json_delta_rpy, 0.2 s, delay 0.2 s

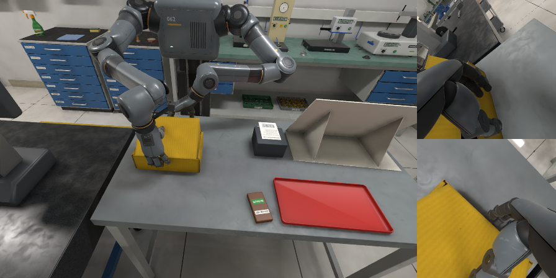R 590 -28 105, -70 -1 -71, 70 16 -69, 96, tips 17 -16 121, 29 106 124, 6 106 125, -18 107 121. L 427 11 88, 9 3 -100, -14 99 1, 50, tips 17 -13 123, 27 -79 125, 6 -80 125, -16 -80 121. Base. Camera 1075 154 584, -75 -3 -66, -7 100 3

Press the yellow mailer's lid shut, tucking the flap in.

{"right": {"position": {"x": -4.0, "y": -0.6, "z": -4.9}, "rotation": {"roll": 1.0, "pitch": -6.2, "yaw": 0.1}, "grip": 0.93}, "left": {"rotation": {"roll": 0.1, "pitch": -0.3, "yaw": 0.0}, "grip": 0.53}}
